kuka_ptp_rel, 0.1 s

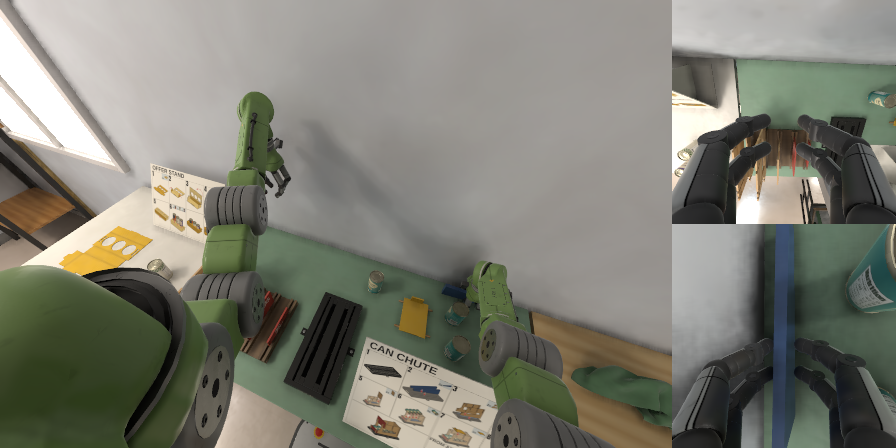R joints 5 40 10 20 154 60 -18, 694 -280 34, 31 -16 -94, -95 -6 -31, 22, tips 18 -18 147, 18 19 146, -18 19 146, -18 -18 147. L joints 26 52 42 16 54 -140 119, 624 458 373, 0 0 -100, 1 -100 0, 29, tips 18 22 146, 18 -23 146, -18 -23 146, -18 23 146. Torso joints 833. Base. Camera 111 31 880, 64 26 -73, 37 -93 0

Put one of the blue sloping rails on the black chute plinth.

R: PTP_REL {A1 0.00, A2 0.21, A3 -0.20, A4 -0.12, A5 0.02, A6 -0.12, A7 0.06}
R: GRIP(13.4)
R: SET_thumb({thumb_x 0.0, thumb_y 1.8, thumb_z 0.0})
R: SET_index({index_x 0.0, index_y -2.0, index_z 0.0})
R: SET_middle({middle_x 0.0, middle_y -2.0, middle_z 0.0})
R: SET_ring({ring_x 0.0, ring_y 2.0, ring_z 0.0})
L: PTP_REL {A1 -0.02, A2 0.10, A3 -0.15, A4 0.00, A5 -0.06, A6 0.06, A7 -0.03}
L: GRIP(29.4)
